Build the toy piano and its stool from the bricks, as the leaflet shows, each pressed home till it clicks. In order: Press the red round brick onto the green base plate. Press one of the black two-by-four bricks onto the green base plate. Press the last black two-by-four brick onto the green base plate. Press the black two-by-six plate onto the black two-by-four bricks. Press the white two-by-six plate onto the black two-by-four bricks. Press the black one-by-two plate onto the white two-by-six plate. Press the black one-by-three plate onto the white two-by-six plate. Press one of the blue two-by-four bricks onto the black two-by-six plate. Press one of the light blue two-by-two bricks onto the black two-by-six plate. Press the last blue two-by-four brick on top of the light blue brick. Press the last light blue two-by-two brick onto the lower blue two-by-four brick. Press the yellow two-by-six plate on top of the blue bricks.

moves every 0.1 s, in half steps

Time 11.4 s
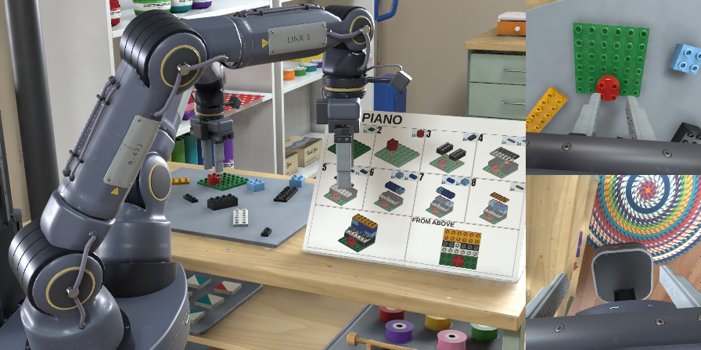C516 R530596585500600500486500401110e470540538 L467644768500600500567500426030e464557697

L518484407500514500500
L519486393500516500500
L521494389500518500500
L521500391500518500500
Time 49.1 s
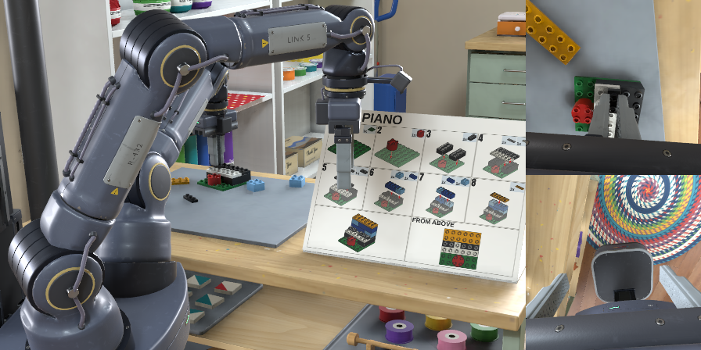C516 R530597584500600500486500401110e471540538 L468645785500600501571499570008e471575706

hold
L500506496
L500498496
hold
hold
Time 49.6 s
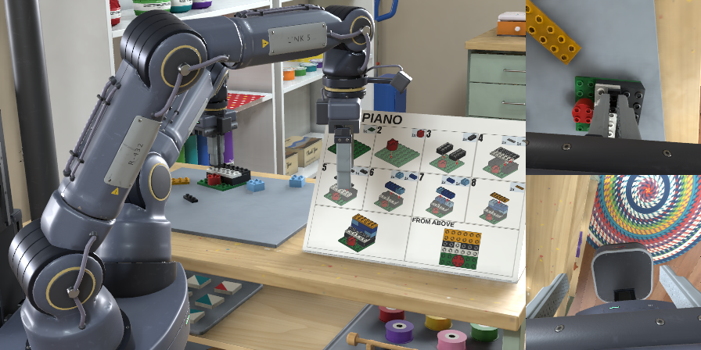C516 R530597585500600500486500401110e471540539 L468645785500600500571500570008e471574706

L502504498
L502508498
L502510498
L500510498
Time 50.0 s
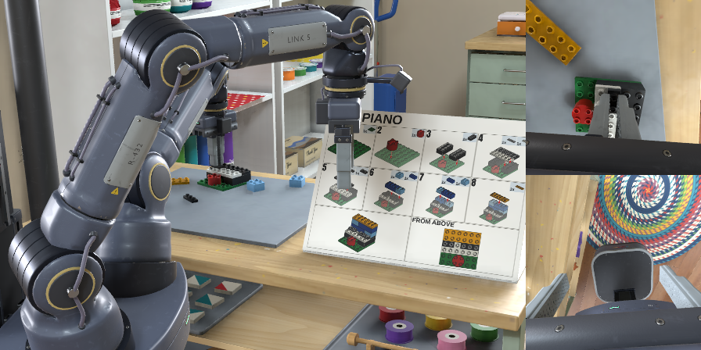C516 R530596584500600500486500401110e470540538 L468645785500600500571500570008e471574706

hold
hold
L502506498
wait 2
L502502498
L502500498500500502514
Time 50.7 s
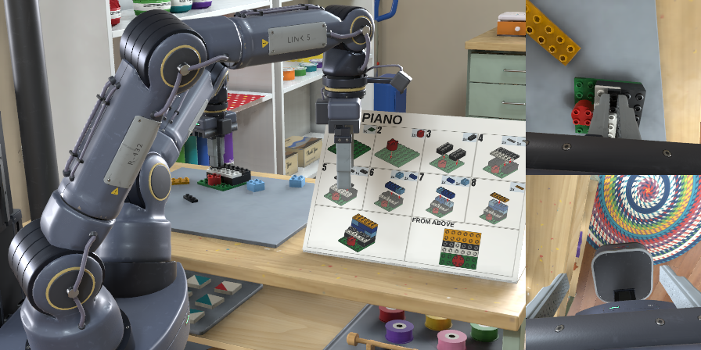C516 R530597584500600500486500401110e470540539 L468646785500600500571500570008e471575707

L500500498500500500506
L500500498500500500500
hold
hold
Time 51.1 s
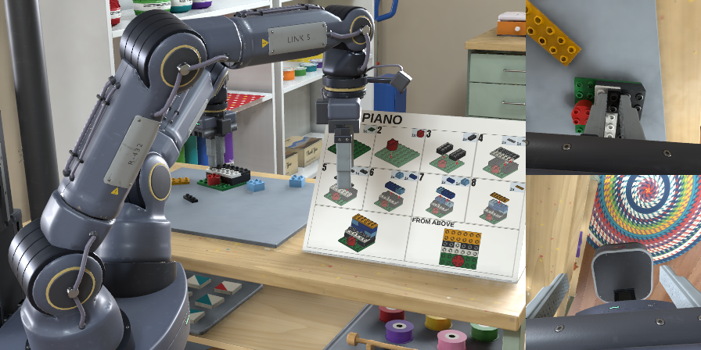C516 R530596584500600500486500401110e470540538 L467646785500600500571500570014e471575707

hold
L502500496
L502486496
L500472492
L489474467500506500500
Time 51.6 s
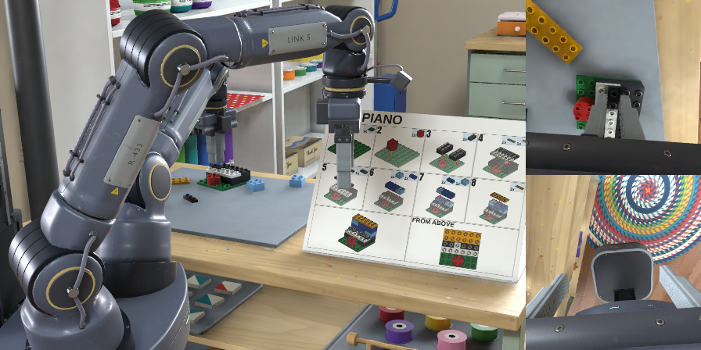C516 R530597584500600500486500401110e470540538 L467643784500600500571500570014e471573706

L477486437500512500500
L468494412500516500500
L465502400500516500500
L463512398500518500500
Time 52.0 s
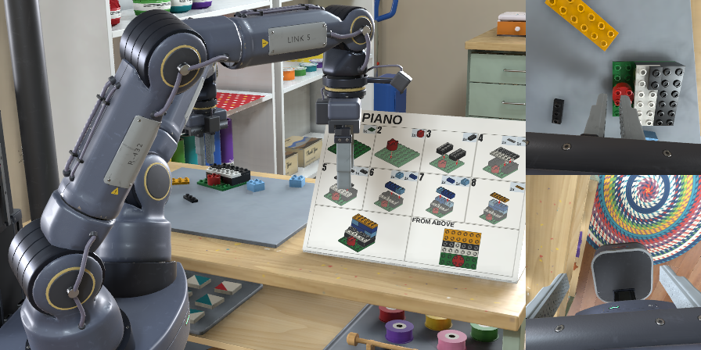C516 R530597584500600500486500401110e470540538 L461641768500600501578499563014e469556694

L463520398498518502500
L468524410498516502500
L475526425498514502500
L484526451
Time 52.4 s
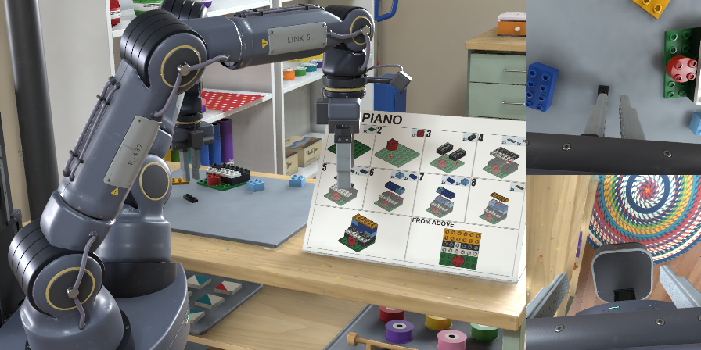C516 R530597584500600500486500401110e471540539 L453646750500600500585500553014e463545683

L493524476
L498514492500500500500
hold
hold
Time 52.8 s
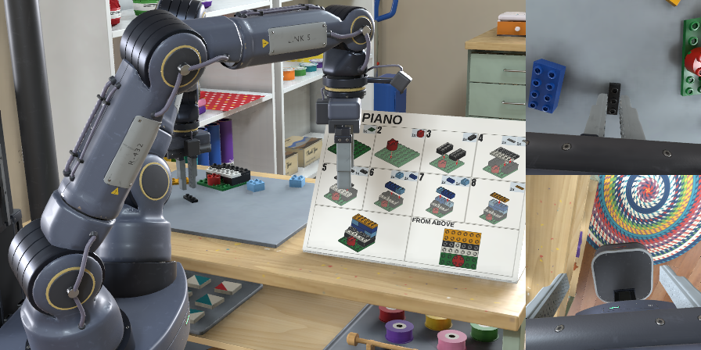C516 R530597585500600500486500401110e471540539 L452649747500600500586500552014e463545683

hold
L504514496
L504526496500502500500
L504530498
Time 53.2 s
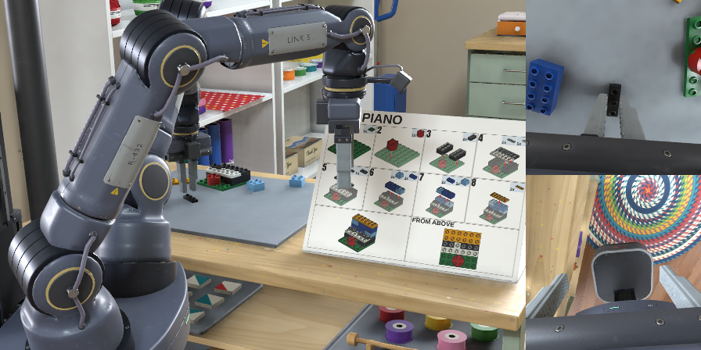C516 R530597584500600500486500401110e471540539 L452652747500600500586500551014e464546684

L504522498
L502512496
hold
L502502498
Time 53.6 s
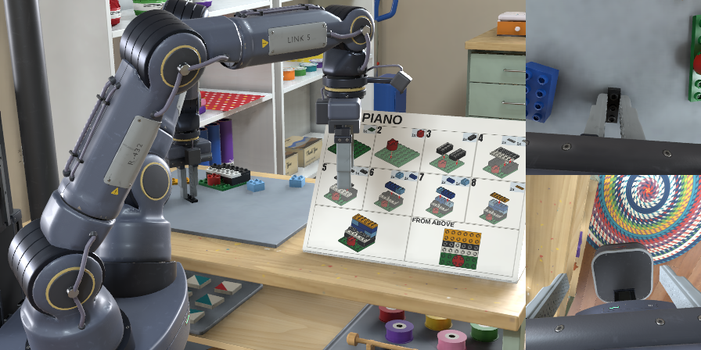C516 R530597584500600500486500401110e471540539 L452654747500600500586500551014e465547685

L502502498500500500486
hold
hold
hold
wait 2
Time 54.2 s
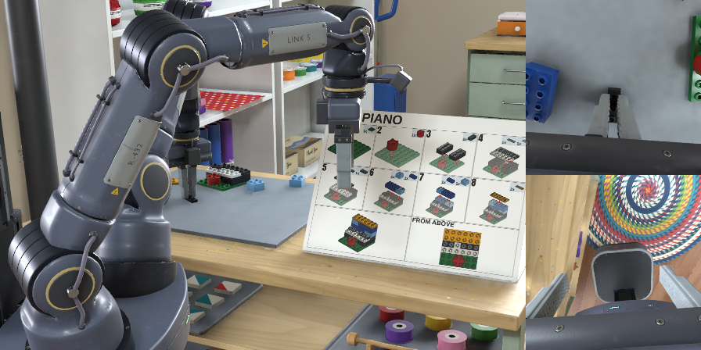C516 R530597584500600500486500401110e471540539 L452654747500600500586500551009e464547685

hold
hold
L502474498
L506448502
L521446519500494502500
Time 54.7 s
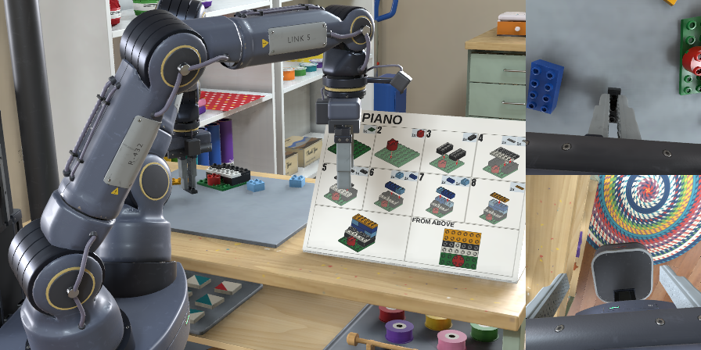C516 R530596584500600500486500401110e471540539 L453647748500600500586499551008e463545683

L540466542498488502500
L555476561498486500500
L563476571500484500500
L565480575502480500500
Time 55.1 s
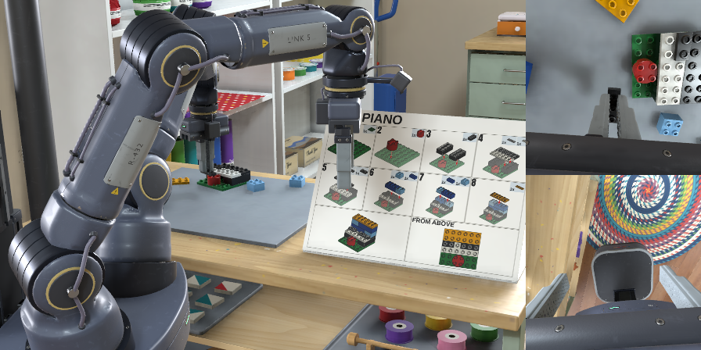C516 R530597585500600500486500401110e471540539 L464641761499600499579501561008e469551688

L565488573502480500500
L557496565500482498500
L550500554500486498500
L531508533502492500500
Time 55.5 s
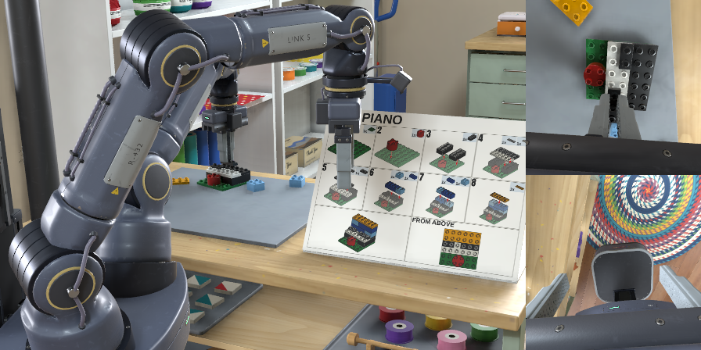C516 R530597585500600500486500401110e470540538 L474640773500600499572501569008e474563697

L517514517502496500500
L506512504
L502508500
hold
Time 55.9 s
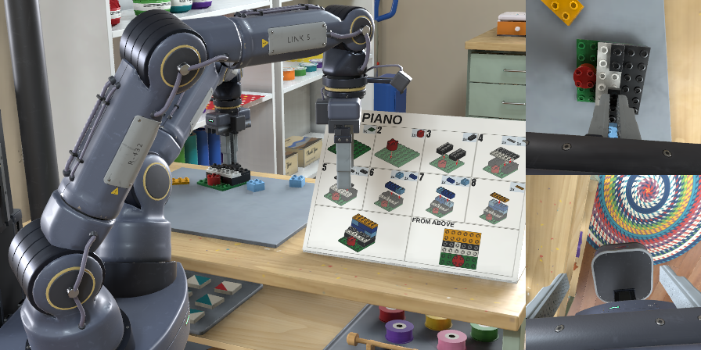C516 R530596584500600500486500401110e470540538 L476642776500600500571500571008e475566699

hold
hold
L500508498
L500514498
L500516498
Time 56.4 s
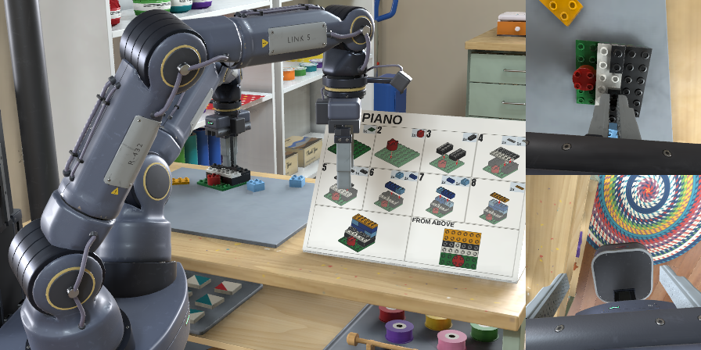C516 R530597584500600500486500401110e470540538 L476644776500600500571500570008e475567699

L500510498
L502508498
L502508498
L502512498
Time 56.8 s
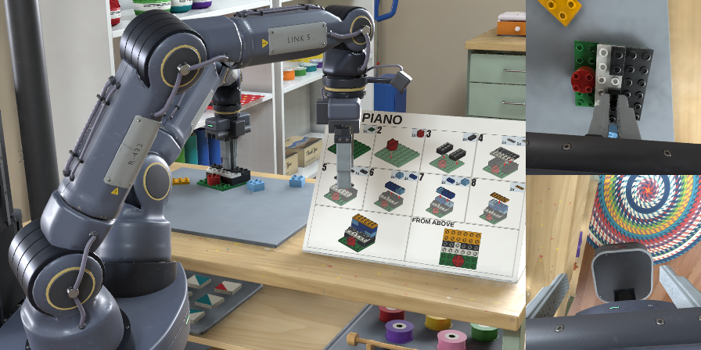C516 R530597584500600500486500401110e470540538 L476645776500600500571500570008e476567700

L502514498
L502514498
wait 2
L502506498
L502502498500502502515
L502502498500502502506
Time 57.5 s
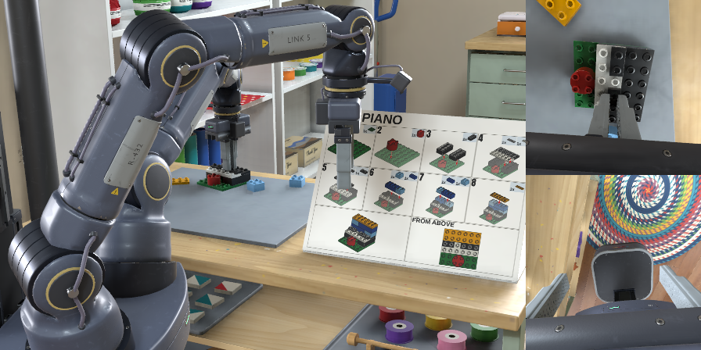C516 R530597584500600500486500401110e471540539 L476646776500600500571500570008e476568700

hold
hold
hold
hold
L502500498
